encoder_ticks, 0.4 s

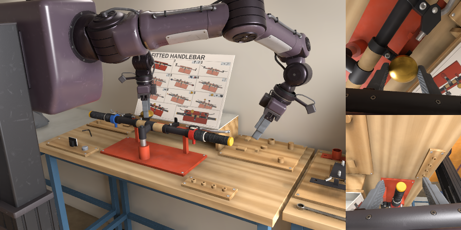R joints 112 68 -137 69 -76 46 -18, 445 -464 160, -13 49 -86, -97 -25 0, 70. L joints 99 12 -112 88 -70 8 107, 498 19 138, 0 0 -100, 86 52 0, 54. Torso joints 810. Base. Camera -479 -784 545, 78 54 -32, 55 -83 -5
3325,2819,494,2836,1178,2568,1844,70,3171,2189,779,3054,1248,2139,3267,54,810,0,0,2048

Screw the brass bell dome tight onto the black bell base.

3325,2819,494,2836,1178,2568,1844,70,3170,2191,779,3057,1249,2136,3268,43,810,0,0,2048
